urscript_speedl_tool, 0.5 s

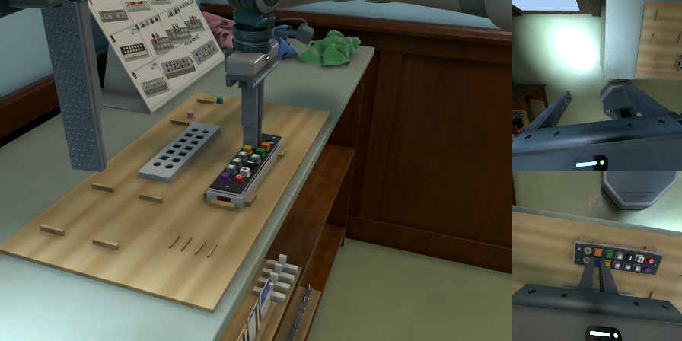R -2 409 826, 0 100 0, -34 0 -94, 12. L -134 175 260, 0 100 0, 19 0 98, 128. Base. Camera 459, 1 50 87, 100 -1 0

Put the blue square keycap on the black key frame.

speedl(in_tool([0.000, -0.001, -0.016, 0.00, 0.00, 0.00]), a=5) # right
rq_move(201) # right
speedl(in_tool([0.000, 0.000, 0.000, 0.00, 0.00, 0.00]), a=5) # left
rq_move(0) # left
set_base([0.000, 0.000, 0.000])
